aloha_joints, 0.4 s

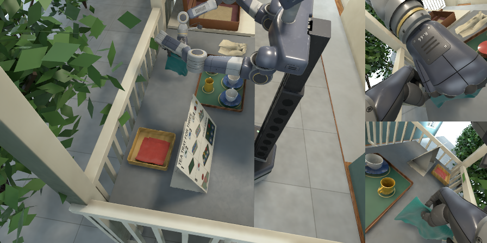R joints 18 98 -116 57 148 -65 -81, 542 -43 195, -4 -3 -100, -23 97 -2, 0, tips 15 40 123, 16 55 125, 7 45 63, -10 43 56, -22 42 51. L joints 3 89 -105 34 135 -57 -59, 644 -45 197, 0 -2 -100, -22 97 -2, 0, tips 16 -39 123, 17 -54 124, 7 -45 62, -10 -43 56, -22 -42 51. Torso joints 635. Base. Camera 151 1128 1270, 19 -54 -82, -95 -33 0
[0.053, 1.560, -1.833, 0.601, 2.353, -0.992, -1.028, 0.00, 0.016, -0.039, 0.123, 0.017, -0.054, 0.124, 0.007, -0.045, 0.062, -0.010, -0.043, 0.056, -0.022, -0.042, 0.051, 0.310, 1.702, -2.016, 1.003, 2.581, -1.141, -1.417, 0.00, 0.015, 0.040, 0.123, 0.016, 0.055, 0.125, 0.007, 0.045, 0.063, -0.010, 0.043, 0.056, -0.022, 0.042, 0.051, 0.635, 0.000, 0.000, 0.000]

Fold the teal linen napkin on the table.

[0.041, 1.559, -1.833, 0.588, 2.352, -0.995, -1.029, 0.01, 0.016, -0.045, 0.121, 0.018, -0.048, 0.122, 0.007, -0.045, 0.063, -0.010, -0.043, 0.055, -0.021, -0.042, 0.051, 0.317, 1.699, -2.015, 1.000, 2.582, -1.145, -1.426, 0.00, 0.016, 0.048, 0.121, 0.017, 0.048, 0.122, 0.007, 0.045, 0.063, -0.010, 0.043, 0.056, -0.021, 0.042, 0.051, 0.635, -0.017, 0.105, 0.044]
